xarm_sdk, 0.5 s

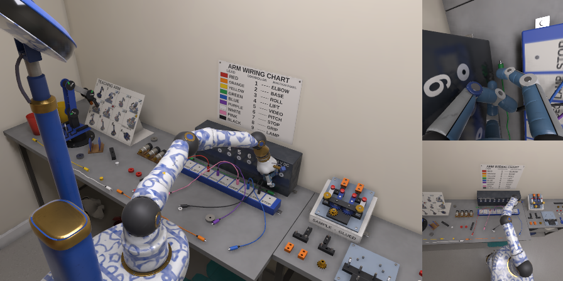R 739 -87 878, 29 -24 -93, -74 56 -38, 24, tips 0 28 102, 14 7 147, -14 7 147. Base. Camera -380 -597 1841, 67 52 -53, 62 -79 1
arm.set_servo_cartesian([738.7, -86.6, 878.0, -157.9, -0.7, -127.7])
arm.set_gripper_position(141)
arm.move_thumb(0.0, 28.1, 102.3)
arm.move_index(13.6, 7.4, 146.5)
arm.move_middle(-13.8, 7.4, 146.7)
base.move(0.0, 0.0, 0.0)

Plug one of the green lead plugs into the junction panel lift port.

arm.set_servo_cartesian([741.8, -60.6, 834.3, -157.9, -0.7, -126.2])
arm.move_thumb(0.0, 28.1, 101.8)
arm.move_index(13.8, 7.2, 145.8)
arm.move_middle(-13.7, 7.4, 146.7)
base.move(0.1, -0.1, 0.0)
